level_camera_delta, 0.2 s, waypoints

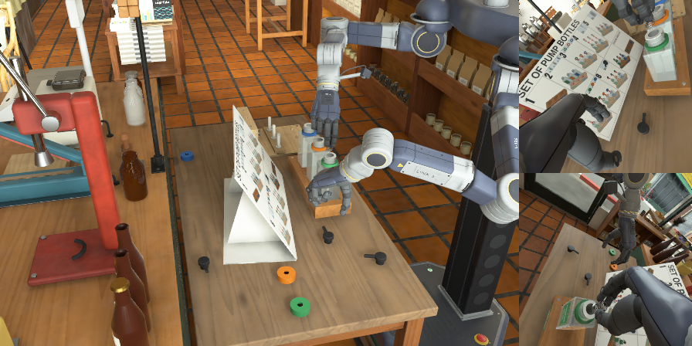R 185 646 1230, 0 100 0, -14 0 -99, 11, tips 15 33 124, 24 58 125, 6 59 125, -10 43 56, -22 42 51. L 164 716 1013, 0 100 1, 79 0 -62, 57, tips 15 -11 124, 24 -83 126, 7 -83 126, -10 -40 66, -21 -39 60. Base. Camera 861, -1 52 85, 100 2 0

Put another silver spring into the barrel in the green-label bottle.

R503508497500501500489t501509497i499495498m500495498r500500500l501500500 L500500501500500500501t500501500i500500500r500500499l499500500 B501500500
